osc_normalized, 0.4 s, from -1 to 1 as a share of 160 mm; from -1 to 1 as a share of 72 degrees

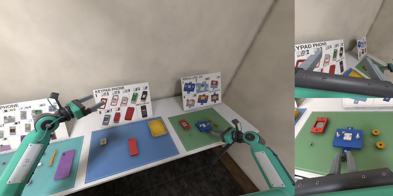R 502 -539 872, 69 32 -64, 43 -90 1, 15. L 603 195 1168, 68 -73 -7, -72 -68 14, 110. Base. Camera 138 -13 1526, 77 -11 -62, -14 -99 0

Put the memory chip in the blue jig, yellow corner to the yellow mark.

[0.444, 0.113, 0.027, -0.060, -0.127, -0.199, 0.77, 0.003, 0.002, -0.002, 0.000, 0.000, 0.000, -1.00, 0.000, 0.000, 0.000]
